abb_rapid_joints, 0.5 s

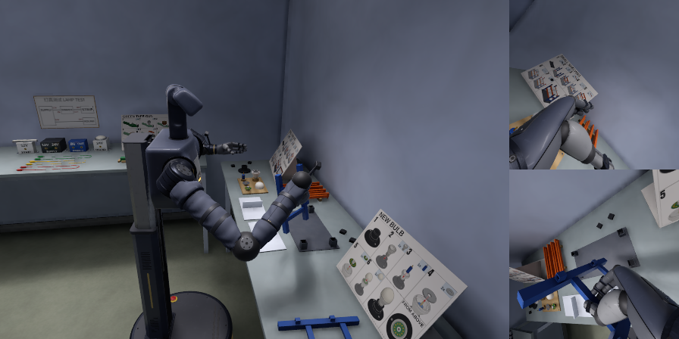R joints 54 32 -38 99 -93 82 -83, 526 -32 267, -35 90 -28, 63 0 -78, 9, tips 20 36 123, 15 63 126, 1 56 124, -10 42 57, -20 38 54. L joints -35 14 71 123 111 -52 26, 303 488 273, 77 -63 -5, -64 -77 -10, 96, tips 15 12 123, 21 -106 124, 4 -106 125, -13 -107 122, -28 -104 102. Torso joints 720. Base. Camera 268 -1215 855, 7 92 -38, 100 -7 3
T_ROB_R: MoveAbsJ [53.5,32.0,-37.9,98.9,-93.4,82.2,-83.2], vmax, fine, tool0;
T_ROB_R: g_MoveTo 8.9;
T_ROB_R: Set_thumb [19.5,35.9,122.8];
T_ROB_R: Set_index [15.0,63.1,126.2];
T_ROB_R: Set_middle [0.8,56.4,124.2];
T_ROB_R: Set_ring [-10.3,41.7,57.3];
T_ROB_R: Set_little [-20.4,38.4,53.8];
T_ROB_L: MoveAbsJ [-34.9,13.6,70.9,123.3,111.4,-52.2,26.3], vmax, fine, tool0;
T_ROB_L: g_MoveTo 96.0;
T_ROB_L: Set_thumb [15.0,12.0,123.1];
T_ROB_L: Set_index [21.1,-105.6,124.2];
T_ROB_L: Set_middle [4.0,-106.2,125.3];
T_ROB_L: Set_ring [-12.6,-106.9,121.5];
T_ROB_L: Set_little [-28.1,-104.4,102.2];
Set_torso [720.4];
Set_base [0.0,0.0,0.0];

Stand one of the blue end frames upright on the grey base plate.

T_ROB_R: MoveAbsJ [58.2,15.8,-43.3,87.8,-101.3,77.0,-60.6], vmax, fine, tool0;
T_ROB_R: g_MoveTo 0.0;
T_ROB_R: Set_thumb [19.2,68.8,105.8];
T_ROB_R: Set_index [19.9,36.4,115.4];
T_ROB_R: Set_middle [4.7,42.0,116.0];
T_ROB_R: Set_ring [-10.6,41.9,56.7];
T_ROB_R: Set_little [-19.4,38.4,54.3];
T_ROB_L: MoveAbsJ [-34.9,13.6,71.0,123.3,111.5,-52.3,26.2], vmax, fine, tool0;
